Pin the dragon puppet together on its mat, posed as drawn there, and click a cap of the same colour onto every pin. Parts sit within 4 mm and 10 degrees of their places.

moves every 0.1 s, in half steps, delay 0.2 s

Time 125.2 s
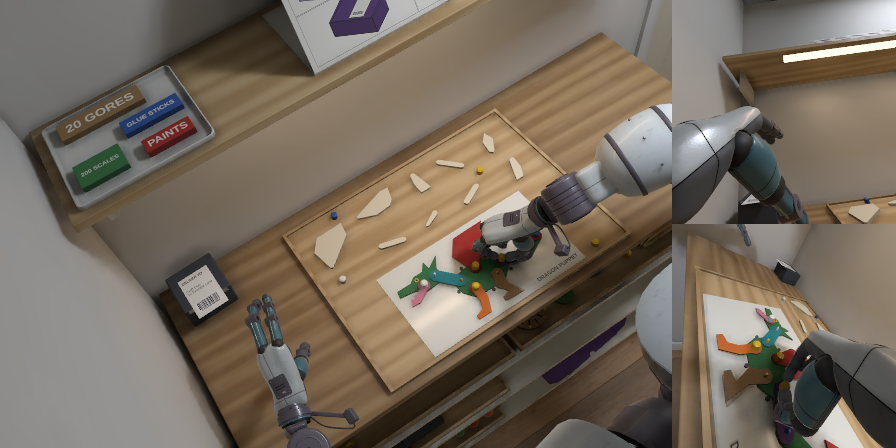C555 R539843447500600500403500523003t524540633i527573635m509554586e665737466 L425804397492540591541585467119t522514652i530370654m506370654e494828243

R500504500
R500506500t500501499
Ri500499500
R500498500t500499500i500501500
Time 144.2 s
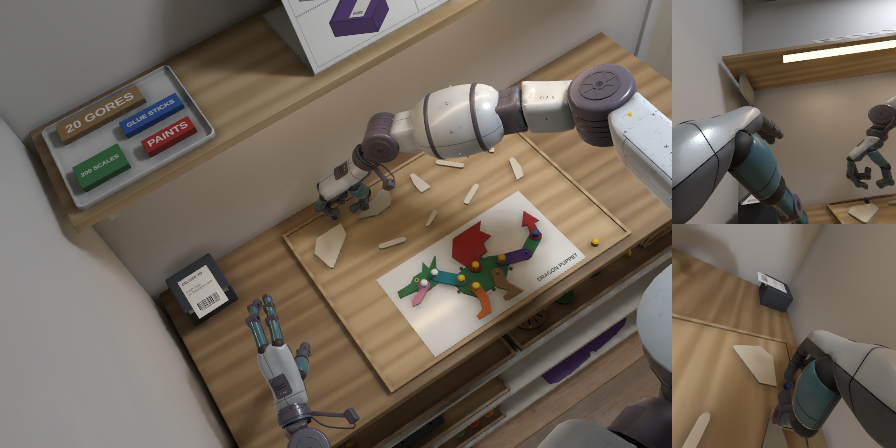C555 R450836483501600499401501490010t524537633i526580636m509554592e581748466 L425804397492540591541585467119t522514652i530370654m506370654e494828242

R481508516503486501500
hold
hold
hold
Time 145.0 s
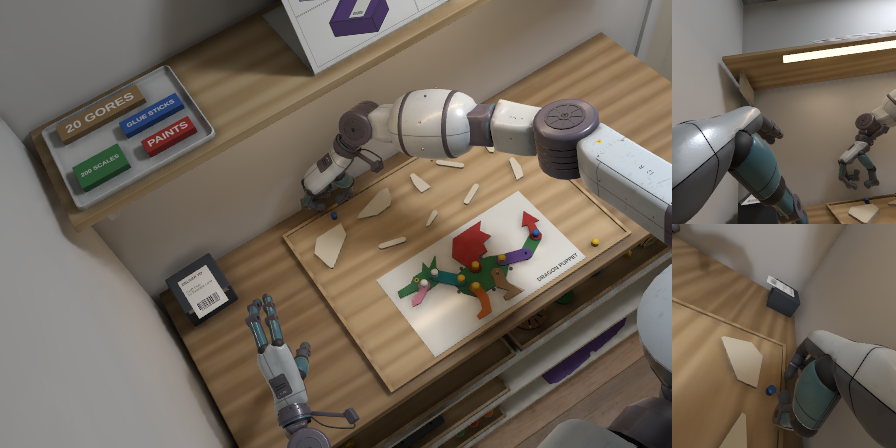C555 R442837489500600500404500471010t524537633i526580636m509554592e566756458 L425804397492540591541585467119t522514652i530370654m506370654e494828243

R501540495e493516492
R499538498e489518490
R500528500t500501500i500498499e493516492
R498508501t500504500i501494500
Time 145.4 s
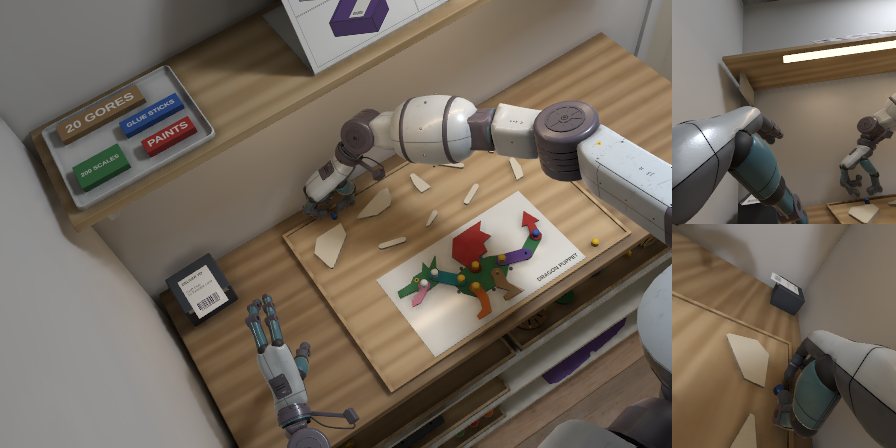C555 R443843487500600500404500472010t524537633i526580636m509554592e567757457 L425804397492540592541585467119t522514652i530370654m506370654e494828243

hold
R502504496t500503500i501495500
Rt500502500i501495500
R500500500t500498500i500499500
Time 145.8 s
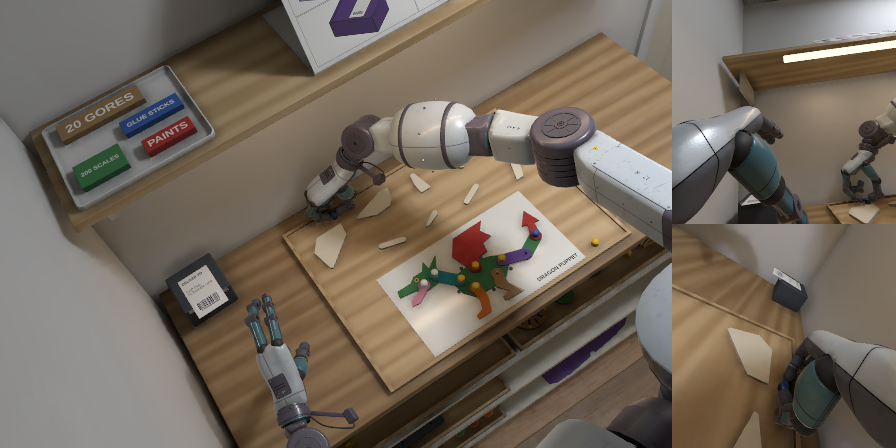C555 R442846487500600500404500472006t524539633i526577636m509554592e566759456 L425804397492540592541585467119t522514652i530370654m506370654e494828243

Rt500499499i500499499m500500498
Rm500500496
Rt500503499i500497499
Rm500500496
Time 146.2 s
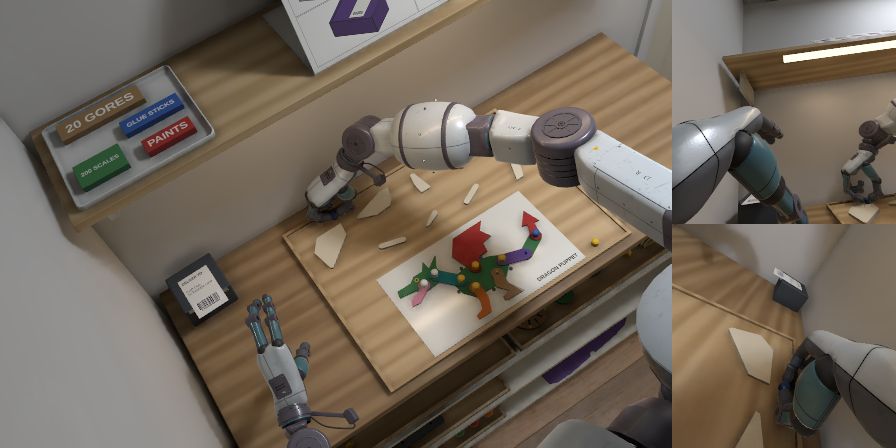C555 R443846487500600500404500472005t524539633i527573636m509554592e566760456 L425804397492540591541585467119t522514652i530370654m506370654e494828243

hold
R500496500m500500498
R500484500
R503468498500502500500m500500499
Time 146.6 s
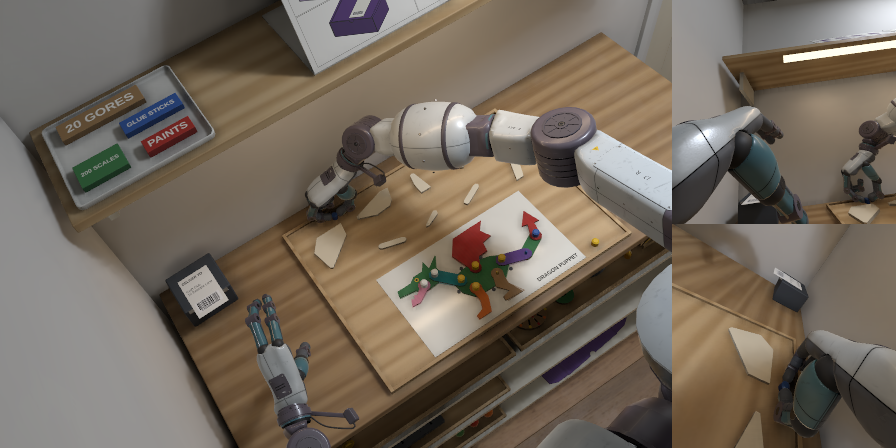C555 R443846487500600500404500472003t524540633i527572635m509554587e566760456 L425804397492540591541585467119t522514652i530370654m506370654e494828243

R524452493500504500500
R547450486500508500500
R576466476500510500500e605454552
R592484467498512501500e614456549
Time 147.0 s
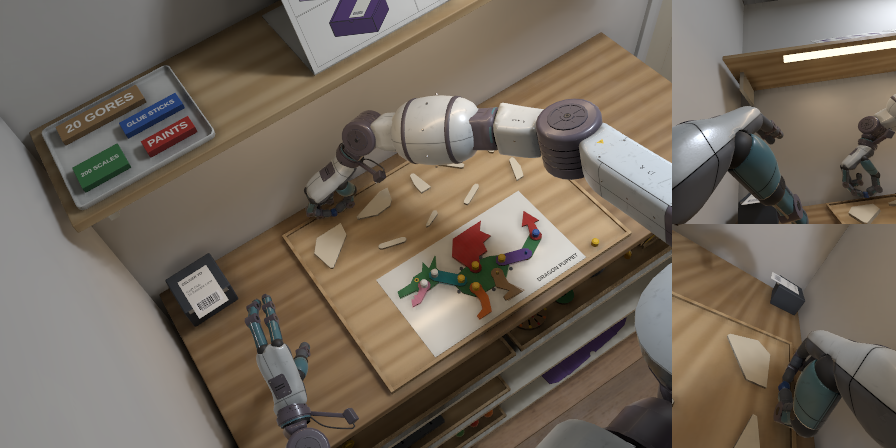C555 R444840486500600500404500473003t524540633i527572635m509554586e571756460 L425804397492540592541585467119t522514652i530370654m506370654e494828243

R600496464498512501500e617462540
R600500464497512499500e610466533
R600500464497512499500e605466524
R600500464497514499500e601466517
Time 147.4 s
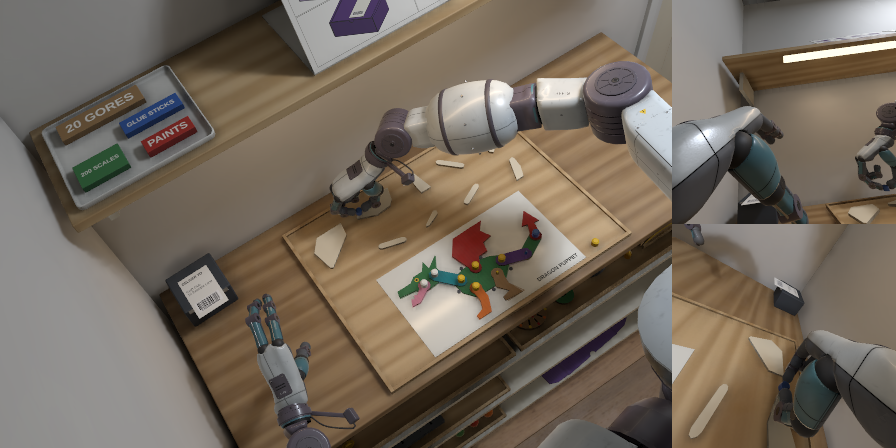C555 R462836480500600501402500481003t524540633i527572635m509554586e593746470 L425804397492540592541585467119t522514652i530370654m506370654e495828243

R601498466498514501500e598470512
R601502466497512499500e596476506
R601502466497512499500e594482503
R598498465499512498500
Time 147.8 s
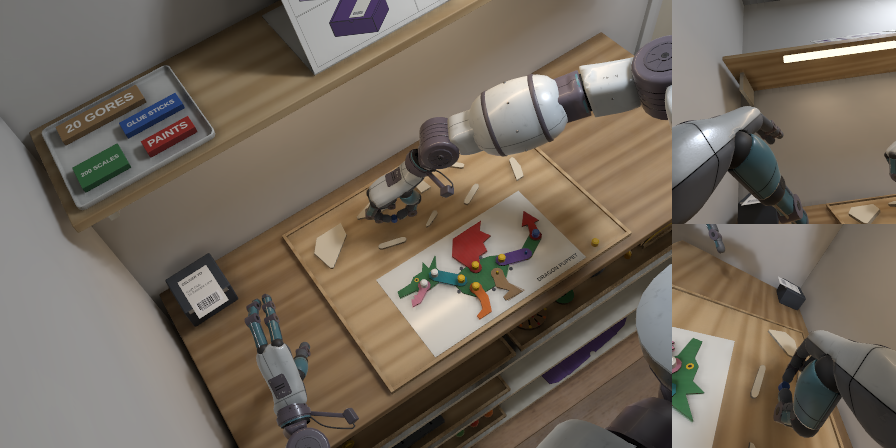C555 R483836473500600501400500491003t524540633i527572635m509554586e615739474 L425804397492539592541585467119t522514652i530370654m506370654e495828243

R600502464499512498500
R598500465499512498500
R599500467499514498500
R599500467499514498500e598500477
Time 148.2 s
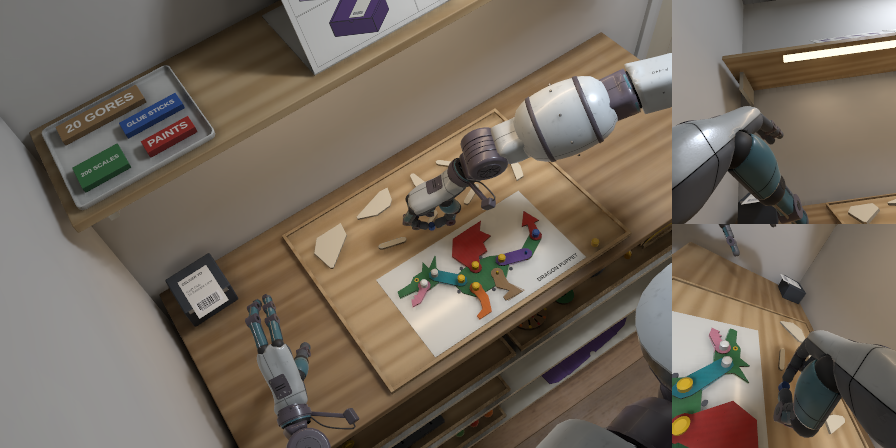C555 R504836466500600501400500500003t524540633i527572635m509554586e636737474 L425805397492540592541585467119t522514652i530370654m506370654e494828243

R601502466499512498500e598498473
R598502465500512500500e597498468
R600504464499512498500
R598502465499512498500
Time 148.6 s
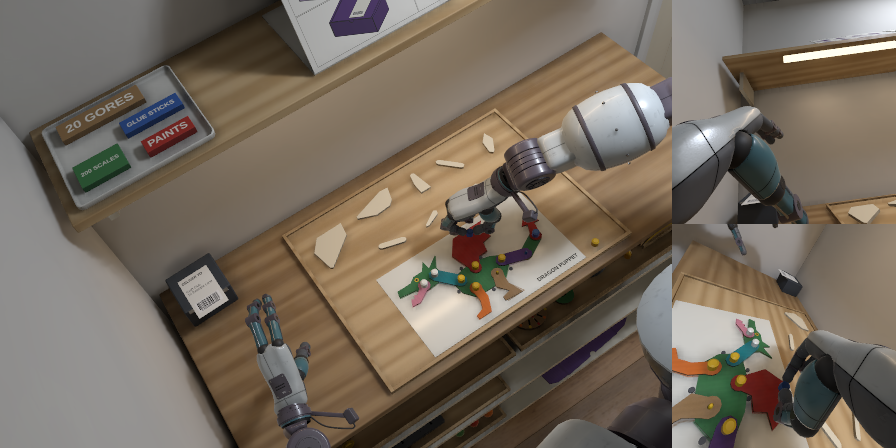C555 R525835459500600501401500510003t524540633i527572635m509554586e657737469 L425804397492539592541585467119t522514652i530370654m506370654e495828243

R589504471497512499500
R580514474499512498500
R553522483499508498500
R524526490500504500500
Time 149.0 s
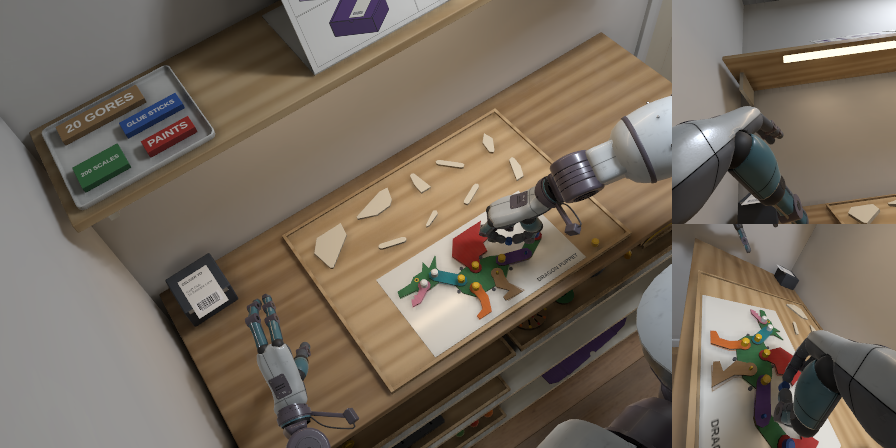C555 R545836452500600500402500519003t524540633i527572635m509554586e677738461 L425804397492540592541585467119t522514652i530370654m506370654e495828243

R505518497
hold
hold
hold
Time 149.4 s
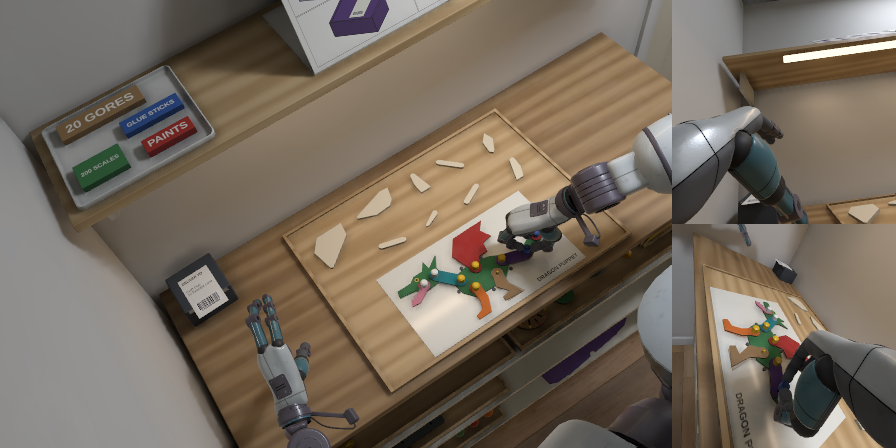C555 R553840450500600500403500523003t524540633i527572635m509554586e683739457 L425804397492540591541585467119t522514652i530370654m506370654e494828243

R500502500
R500504500
R500506500
R500506500
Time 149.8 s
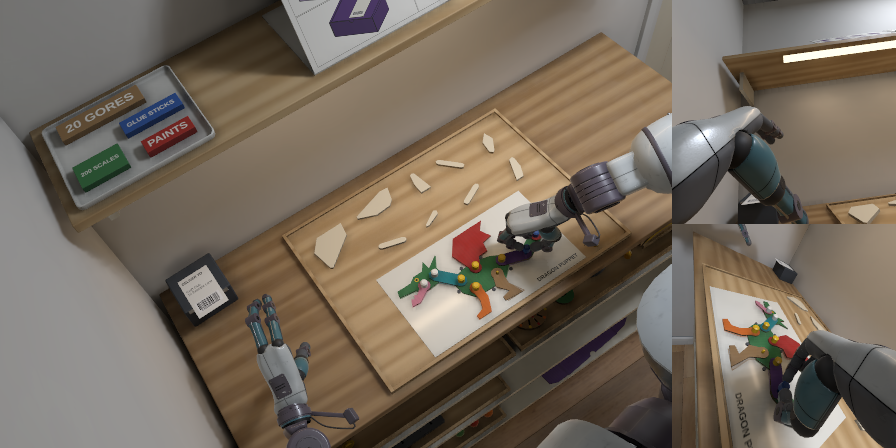C555 R553840450500600500403500523003t524540633i527572635m509554586e683739457 L425804397492540591541585467119t522514652i530370654m506370654e494828243

R500508500
R500510500
hold
hold
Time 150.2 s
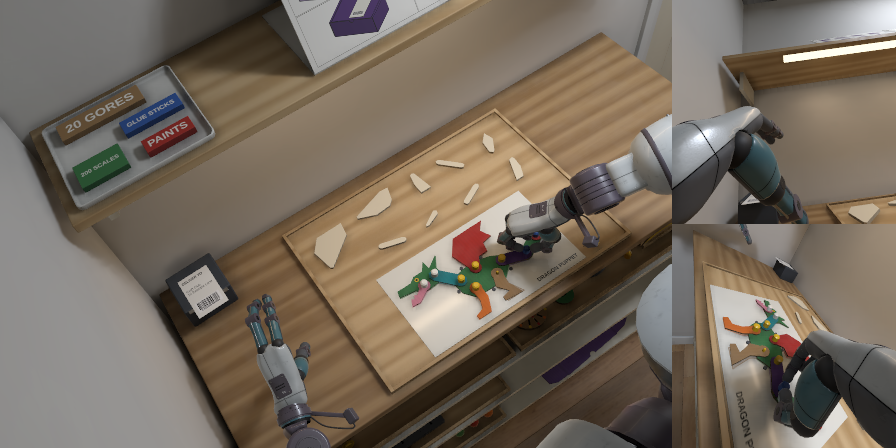C555 R553842450500600500403500523003t524540633i527572635m509554586e683739457 L425804397492540591541585467119t522514652i530370654m506370654e494828243

hold
hold
R500504500
R500506500t501502500
Rt500501500i500499500
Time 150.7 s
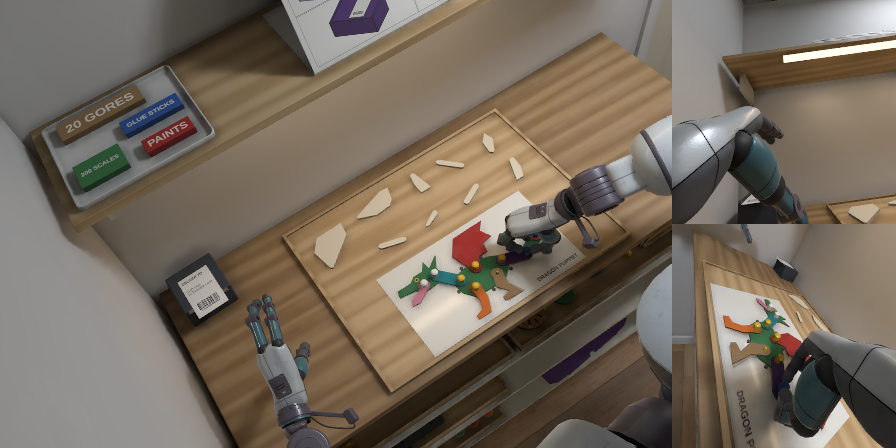C555 R553843450500600500403500523003t524540633i527572635m509554586e682740457 L425804397492540591541585467119t522514652i530370654m506370654e494828243

R501500502t500499500i500501500
hold
R500498500t500499500i500501500
Rt500499500i500501500
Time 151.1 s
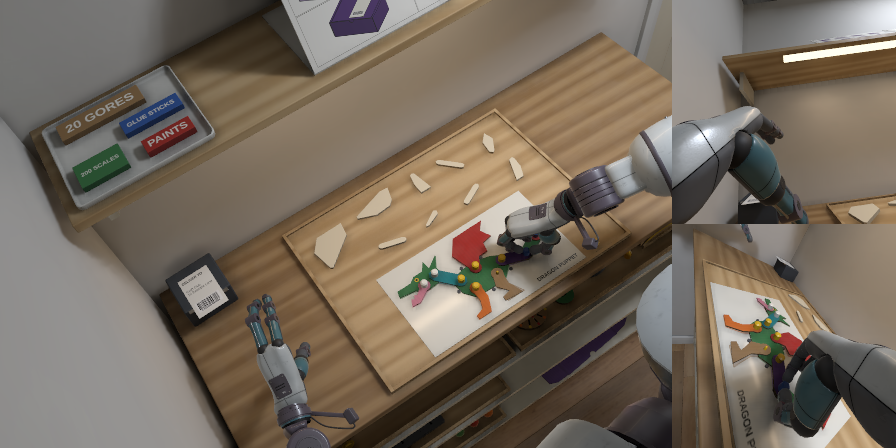C555 R553843450500600500403500523004t524539633i527573636m509554586e682740457 L425804397492540591541585467119t522514652i530370654m506370654e494828243

Rt500497500i499503500
Rt500496500i499504500
Rt500498500i499505500m500500503
R500498500m500500505
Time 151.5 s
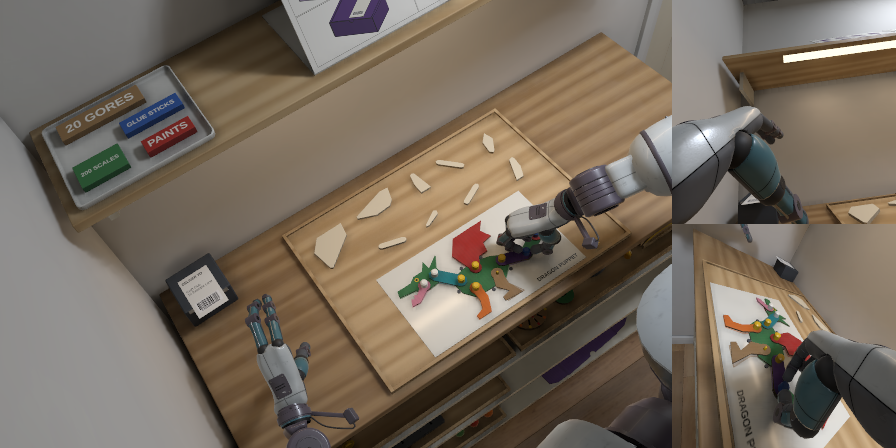C555 R553843450500600500403500523007t524538633i527575636m509554586e682740457 L425804397492540591541585467119t522514652i530370654m506370654e494828243

R500490500t501501500m500500505
R503480501t500501500m499500504
R514470501500494500500t500501500
R530466503500484500500
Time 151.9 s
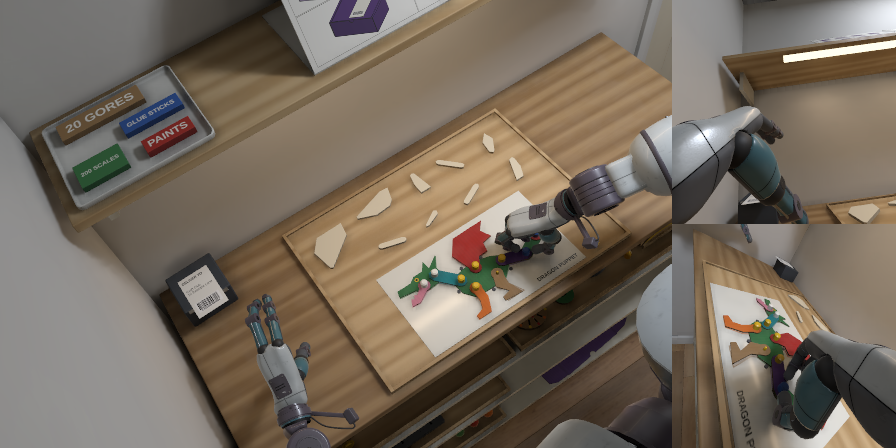C555 R553842450500600500403500523011t524536633i526580636m509554590e682740457 L425804397492540591541585467119t522514652i530370654m506370654e494828243

R551476507499476498500
R567488512499468498500
R573496513500466500500
R573500513500466500500
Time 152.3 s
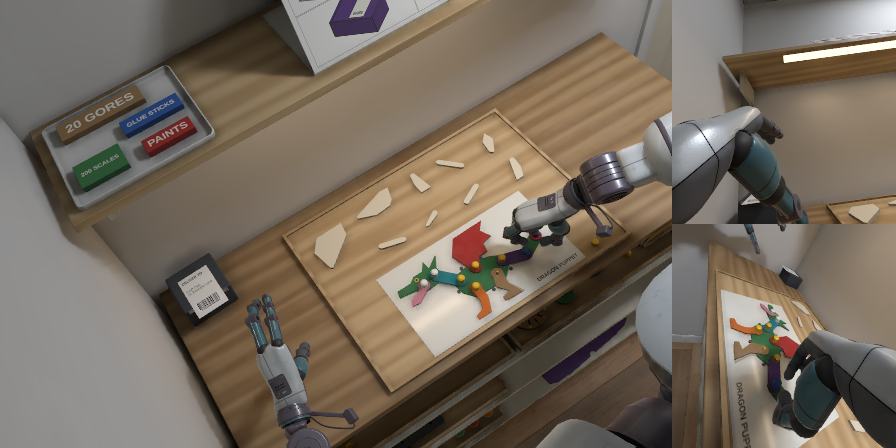C555 R558836451500600500401500513010t524537633i526580636m508554592e689735453 L425804397492540592541585467119t522514652i530370654m506370654e495828243

R573502513499464498500
R574502512499464498500
R572502511499462498500
R564504511499462498500
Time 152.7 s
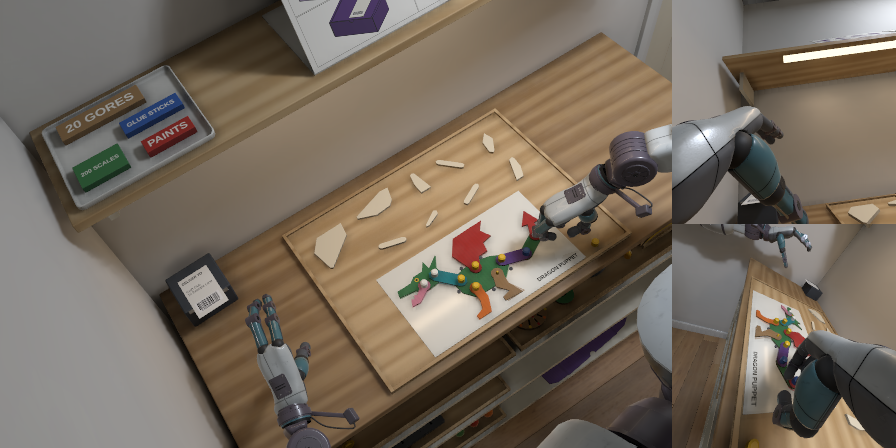C555 R574836453500600501401500488010t524537633i526580636m508554592e700732445 L425804397492540592541585467119t522514652i530370654m506370654e495828243

R551506507499464498500
R535510505499472498500
R521510504498484497500
R510506501
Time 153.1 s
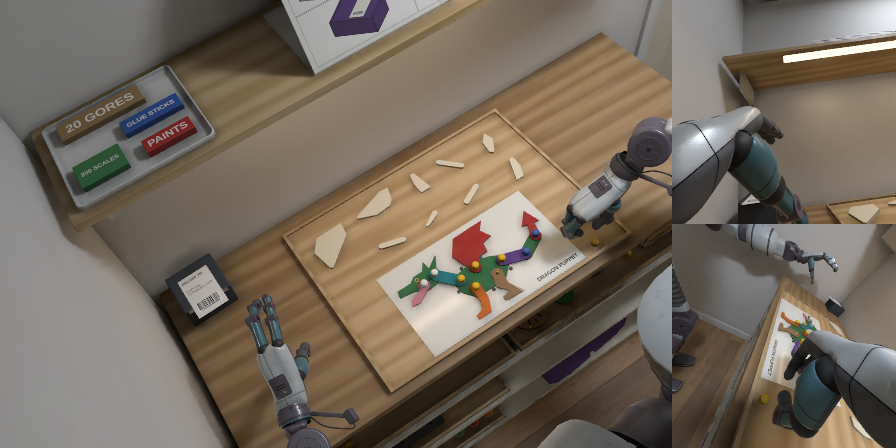C555 R587836455499600501407500462010t524537633i526580636m508554592e706731440 L425804397492540592541585467119t522514652i530370654m506370654e494828243

R503502501499498498500
hold
hold
R504504491
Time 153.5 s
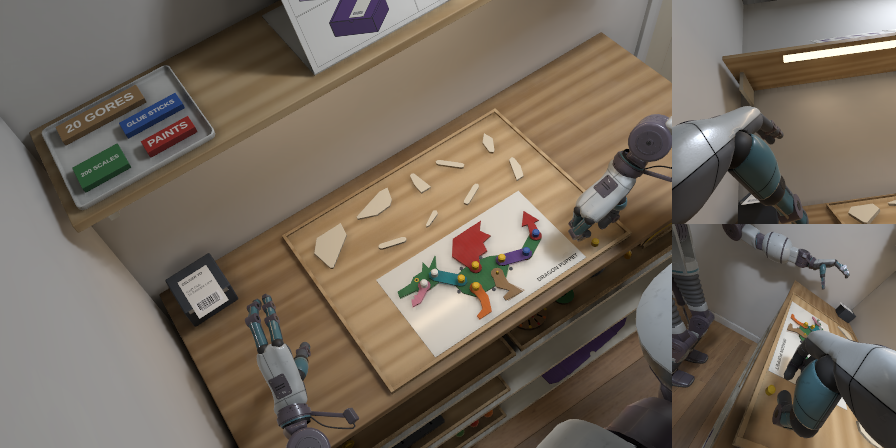C555 R589837456500600500410500456010t524537633i526580636m508554592e706731440 L425804397492540591541585467119t522514652i530370654m506370654e494828243

R506512483
R505528485
R502540492
R501538497
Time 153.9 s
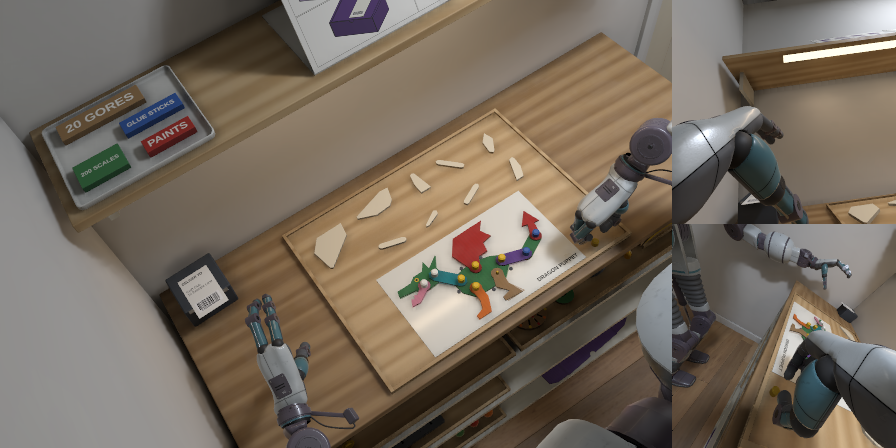C555 R590839454500600500410500456010t524537633i526580636m508554592e706731439 L425804397492540591541585467119t522514652i530370654m506370654e494828243

R498526501t500501500i500498500
R500512500t500504500i501494500
Rt500504500
Rt500504500i501494499
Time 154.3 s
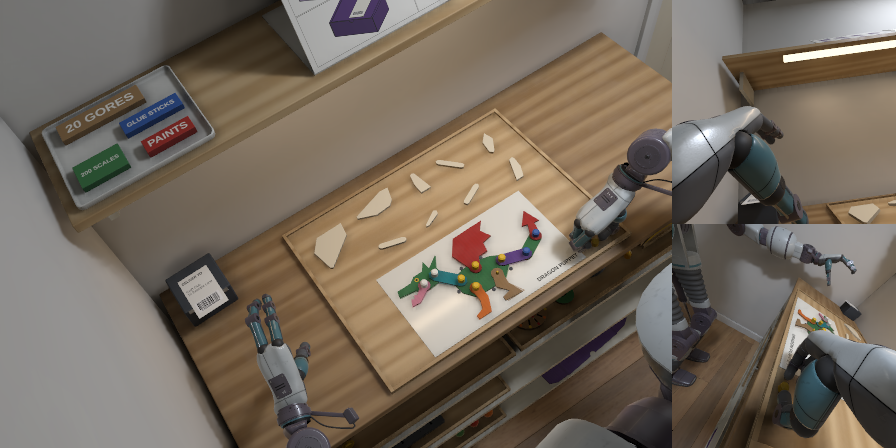C555 R590846453501600500410500456009t524537633i526579636m508554592e704732442 L425804397492540591541585467119t522514652i530370654m506370654e494828243

R502500499i501494500
Rt500499499i500499499
R500500500t500500499i500499499m500500498
Rt500503499i500497499m501500496
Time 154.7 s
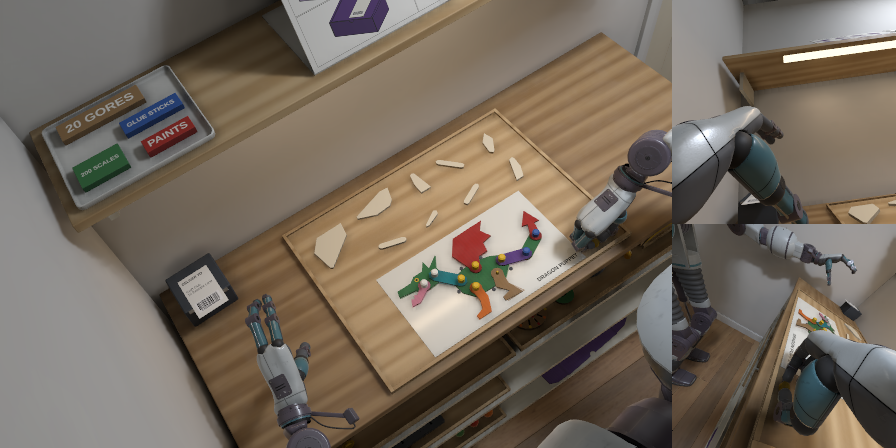C555 R591846453500600500410500456003t524540634i527573636m508554592e704732442 L425804397492540591541585467119t522514652i530370654m506370654e494828243

Ri500497499
Rt501503499m500500496
hold
R500498500m500500498
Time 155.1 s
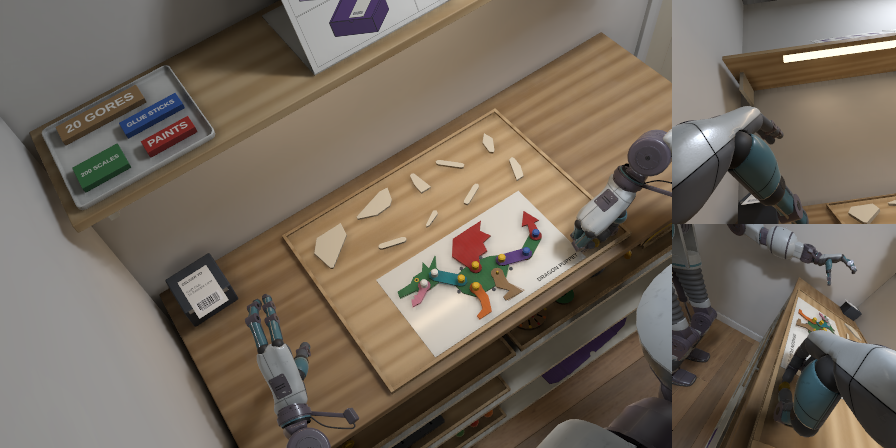C555 R591846453500600500410500456003t524540633i527572636m509554589e704732442 L425804397492540591541585467119t522514652i530370654m506370654e494828243

R500486500
R496470498
R478454494500504500500
R456450489500508500500
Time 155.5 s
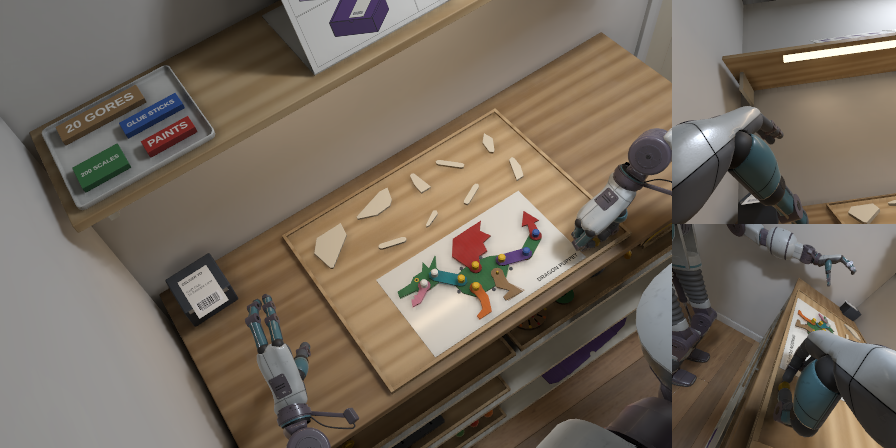C555 R590844453500600500410500456003t524540633i527572636m509554586e705732441 L425804397492540591541585467119t522514652i530370654m506370654e494828243

R429464482500510500500
R410484477500510500500e450502548
R401496474498512501500
R393496475501514502500
